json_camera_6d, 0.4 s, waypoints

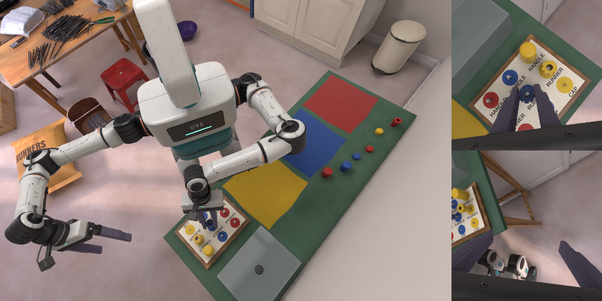R -380 313 775, 48 46 75, -86 42 30, 128. L -56 265 831, 12 72 68, -99 11 6, 29. Base. Camera 1702, -10 -45 -89
{"right": {"position": [-0.380, 0.313, 0.775], "rotation": [0.177, 0.785, -0.593, -0.857, 0.419, 0.299], "gripper": 0.128}, "left": {"position": [-0.056, 0.265, 0.831], "rotation": [0.031, 0.681, -0.732, -0.992, 0.109, 0.059], "gripper": 0.029}, "base": [0.000, 0.000, 0.000]}

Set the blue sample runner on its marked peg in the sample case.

{"right": {"position": [-0.380, 0.313, 0.775], "rotation": [0.177, 0.785, -0.593, -0.857, 0.419, 0.298], "gripper": 0.128}, "left": {"position": [-0.055, 0.270, 0.839], "rotation": [0.031, 0.681, -0.732, -0.992, 0.110, 0.060], "gripper": 0.022}, "base": [0.000, 0.000, 0.000]}
